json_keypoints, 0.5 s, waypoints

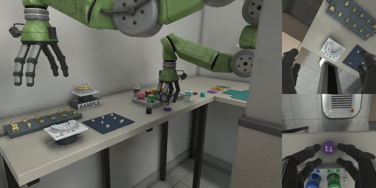R 334 -150 48, 0 0 -100, 0 100 0, 34, tips 18 -25 146, 18 25 146, -18 25 146, -18 -25 146. L 402 352 208, -1 0 -100, 52 -85 0, 126, tips 18 74 147, 18 -74 147, -18 -74 147, -18 74 147. Base. Camera -185 546 304, 68 -68 -26, -71 -71 1
{"right": {"points": [333.7, -149.8, 167.7, 333.7, -176.7, 47.7, 333.8, -122.9, 47.7], "thumb": [18.2, -24.6, 146.0], "index": [18.4, 25.2, 146.4], "middle": [-18.4, 24.6, 146.3], "ring": [-18.4, -24.7, 146.5]}, "left": {"points": [402.3, 352.3, 327.8, 439.8, 289.6, 207.8, 363.5, 414.2, 207.8], "thumb": [18.4, 74.0, 146.6], "index": [18.4, -74.1, 146.5], "middle": [-18.4, -74.1, 146.5], "ring": [-18.4, 74.1, 146.5]}, "base": [0.0, 0.0, 0.000]}

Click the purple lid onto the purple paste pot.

{"right": {"points": [333.6, -149.7, 136.3, 333.4, -168.8, 16.3, 333.4, -130.5, 16.4], "thumb": [18.2, -15.6, 146.0], "index": [18.4, 15.5, 146.4], "middle": [-18.4, 14.9, 146.3], "ring": [-18.4, -15.0, 146.5]}, "left": {"points": [402.1, 352.3, 327.9, 439.6, 289.5, 207.9, 363.3, 414.1, 207.9]}, "base": [0.1, 0.0, 0.000]}
